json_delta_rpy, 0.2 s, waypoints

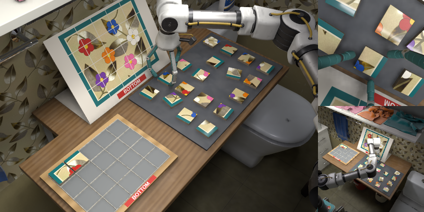R 671 -385 28, 0 0 -100, 11 99 0, 69, tips 0 -41 199, 36 21 199, -36 20 200. Base. Camera 204 388 859, 36 -56 -74, -84 -55 1

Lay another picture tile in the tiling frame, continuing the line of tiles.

{"arm": {"position": {"x": 0.7, "y": -0.2, "z": -6.6}, "rotation": {"roll": 0.0, "pitch": -0.1, "yaw": 0.0}, "grip": 0.38, "thumb": {"thumb_x": 0.0, "thumb_y": 3.0, "thumb_z": 0.0}, "index": {"index_x": -2.0, "index_y": -1.0, "index_z": 0.0}, "middle": {"middle_x": 3.0, "middle_y": -1.0, "middle_z": 0.0}}}
